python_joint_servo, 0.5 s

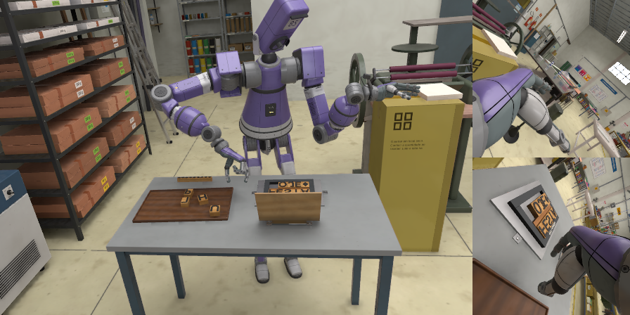R joints 76 82 -92 129 42 -22 -16, 378 -221 100, 44 -11 -89, 25 97 0, 38, tips 15 10 124, 15 83 126, 7 44 74, -10 40 66. L joints 35 7 20 132 118 79 -68, 389 509 387, 71 69 -14, 69 -72 -6, 96, tips 15 12 123, 21 -106 124, 4 -106 125, -13 -107 122. Torso joints 466. Base. Camera 1723 -324 820, -91 7 -42, 12 99 -9
right.servo_j([1.319, 1.427, -1.606, 2.259, 0.728, -0.388, -0.281])
right.gripper.move(0.038)
right.move_thumb(0.015, 0.010, 0.124)
right.move_index(0.015, 0.083, 0.126)
right.move_middle(0.007, 0.044, 0.074)
right.move_ring(-0.010, 0.040, 0.066)
left.servo_j([0.618, 0.114, 0.354, 2.310, 2.067, 1.380, -1.193])
left.gripper.move(0.096)
left.move_thumb(0.015, 0.012, 0.123)
left.move_index(0.021, -0.106, 0.124)
left.move_middle(0.004, -0.106, 0.125)
left.move_ring(-0.013, -0.107, 0.122)
torso.move(0.466)
base.move(0.000, 0.000, 0.000)

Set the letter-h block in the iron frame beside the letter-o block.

right.servo_j([1.120, 1.509, -1.473, 2.327, 0.140, -0.620, 0.562])
right.move_middle(0.007, 0.044, 0.073)
